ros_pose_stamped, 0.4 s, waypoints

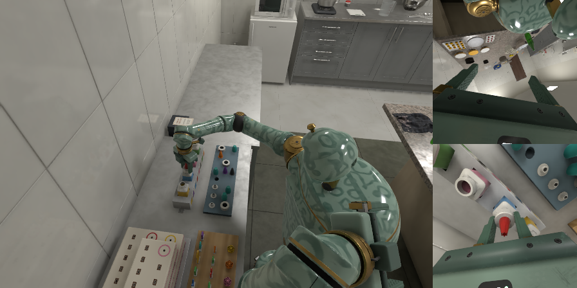R 537 -369 943, 1 0 -100, -65 76 0, 38. L 182 265 1436, -84 -25 -48, -5 -84 54, 110. Base. Camera 483 421 1846, -8 -72 -69, -99 11 0
right_pose: {position: {x: 0.5368, y: -0.3687, z: 0.9433}, orientation: {x: -0.349, y: 0.937, z: -0.001, w: 0.005}}
right_gripper: {position: 0.0380}
left_pose: {position: {x: 0.1825, y: 0.2652, z: 1.4358}, orientation: {x: 0.846, y: -0.158, z: -0.452, w: 0.235}}
left_gripper: {position: 0.1100}
base: {forward: 0.0000, left: 0.0000, turn_left: 0.000}

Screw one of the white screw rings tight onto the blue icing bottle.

right_pose: {position: {x: 0.5357, y: -0.3693, z: 0.9384}, orientation: {x: -0.428, y: 0.904, z: -0.001, w: 0.002}}
right_gripper: {position: 0.0510}
left_pose: {position: {x: 0.1831, y: 0.2645, z: 1.4359}, orientation: {x: 0.846, y: -0.157, z: -0.452, w: 0.234}}
